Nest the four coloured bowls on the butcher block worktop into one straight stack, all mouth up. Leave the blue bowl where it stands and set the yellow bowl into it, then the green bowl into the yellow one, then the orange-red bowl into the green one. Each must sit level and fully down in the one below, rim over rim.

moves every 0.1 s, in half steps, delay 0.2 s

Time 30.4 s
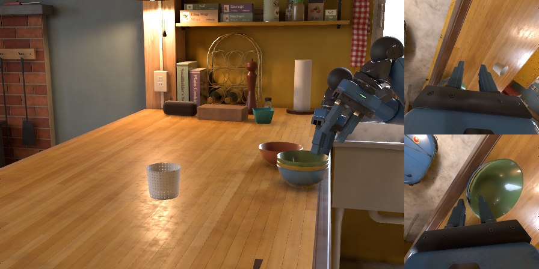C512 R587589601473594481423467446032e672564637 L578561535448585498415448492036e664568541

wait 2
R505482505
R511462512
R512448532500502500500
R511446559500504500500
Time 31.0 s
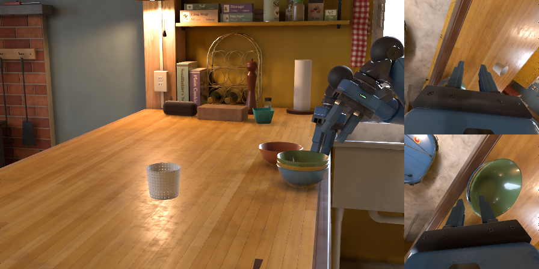C512 R588587602473594481423467446036e672564637 L578561535448585498415448492036e664568541

R502466585500506500500
R494494603500508500500
R489506610502510498500
R487508613502512500500
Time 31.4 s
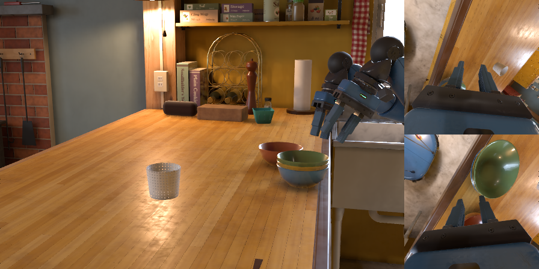C512 R589578616472594481421466448036e672564640 L578561535448585498415448492036e664568541

R487508611500512500500
R488510608500510500500
R489510602502508500500
R487514590502508500500
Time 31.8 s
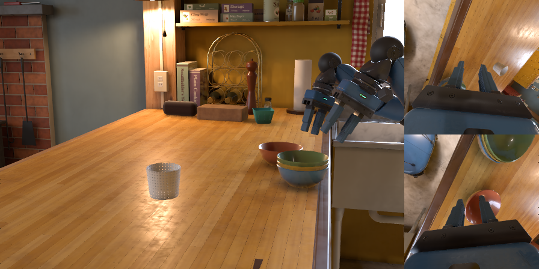C512 R586580640471594483417467455036e673565646 L578561535448585498415448492036e664568541

R487524558
R488530523
R493520503
hold
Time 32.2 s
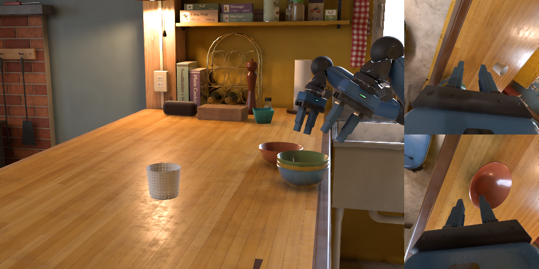C512 R584583656471594485415467459036e671564651 L578561535448585498415448492036e664568541

hold
hold
R498512498
R493524497
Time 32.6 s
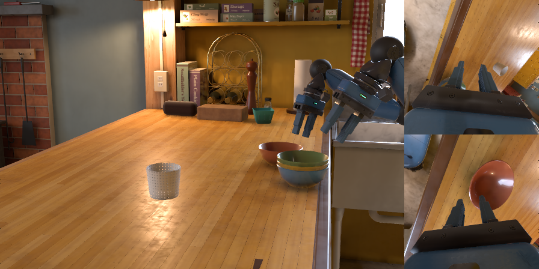C512 R583586656471594485415467458036e671564651 L578561535448585498415448492036e664568541

R491534496
R491538494500502500464
R491532494
R493522495
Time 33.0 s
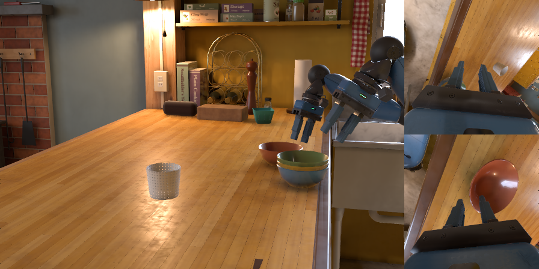C512 R582592656471594485415467459036e672565650 L578561535448585498415448492036e664568541

R498512498
hold
hold
hold
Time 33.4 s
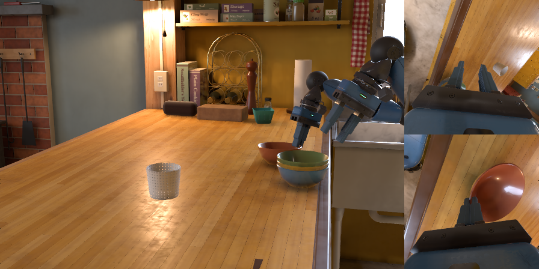C512 R580596655470594485415467459004e673565650 L578561535448585498415448492036e664568541

R500482502
R500462502
R498434498500502502500
R500414492500504502500
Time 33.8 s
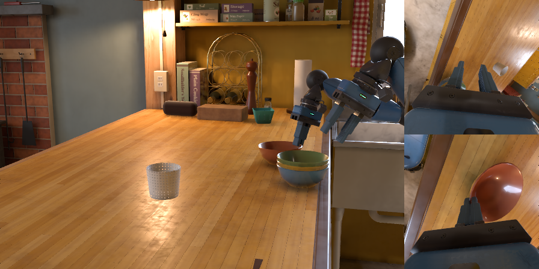C512 R581594655471595486415468459004e672565650 L578561535448585498415448492036e664568541

R505408473501508504500
R507414450501512504500
R510440425501512504500
R512466406499512506500
